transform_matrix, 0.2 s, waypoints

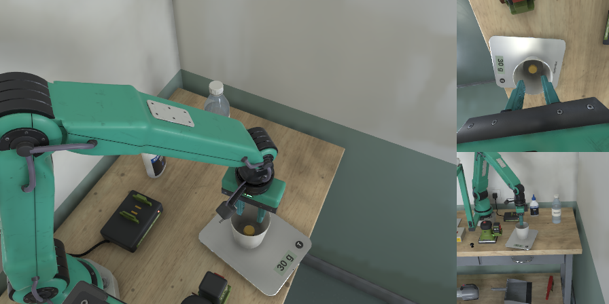R 300 -252 131, 0 0 -100, -5 100 0, 34. Camera -53 -377 828, 54 27 -80, 45 -89 0
matrix: -0.999 -0.049 0.002 0.300 -0.049 0.999 -0.002 -0.252 -0.002 -0.002 -1.000 0.131; gripper: 0.034

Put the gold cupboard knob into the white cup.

matrix: -0.999 -0.049 -0.001 0.287 -0.049 0.999 0.006 -0.242 0.001 0.006 -1.000 0.199; gripper: 0.074
